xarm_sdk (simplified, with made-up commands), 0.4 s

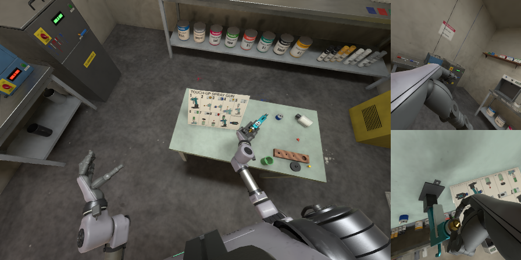R 387 -442 197, 44 -90 -3, 56 30 -77, 17, tips 15 25 108, 23 69 109, 5 43 74, -11 40 66, -27 37 59. L 383 286 451, 78 -52 -36, -61 -77 -22, 96, tips 15 12 123, 26 -105 124, 5 -106 125, -16 -106 122, -40 -102 103. Base. Head -18 69. Camera 213 -17 958, 34 -11 -93, -31 -95 0
right.set_servo_cartesian([386.8, -441.7, 197.1, -92.3, 39.6, -155.6])
right.set_gripper_position(146)
right.move_thumb(15.4, 24.6, 108.3)
right.move_index(22.9, 68.8, 109.5)
right.move_middle(5.0, 43.4, 73.8)
right.move_ring(-11.3, 40.3, 66.1)
right.move_little(-27.0, 37.4, 59.4)
left.set_servo_cartesian([382.9, 285.7, 451.3, -148.7, -65.4, -67.3])
left.set_gripper_position(850)
left.move_thumb(15.0, 12.0, 123.1)
left.move_index(25.9, -105.4, 124.4)
left.move_middle(5.0, -106.2, 125.3)
left.move_ring(-16.1, -106.3, 121.7)
left.move_little(-39.7, -102.0, 103.2)
base.move(0.0, 0.0, 0.0)
head.move(-17.9, 68.8)

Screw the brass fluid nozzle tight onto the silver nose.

right.set_servo_cartesian([387.1, -440.9, 193.5, -92.3, -3.3, -155.6])
right.set_gripper_position(151)
right.move_index(22.8, 69.6, 109.7)
right.move_middle(5.0, 44.1, 73.2)
right.move_ring(-11.6, 40.7, 65.6)
right.move_little(-27.5, 38.2, 58.7)
left.set_servo_cartesian([383.3, 286.2, 451.3, -148.7, -65.4, -67.4])
base.move(0.2, -0.1, 0.0)
head.move(-17.8, 68.8)
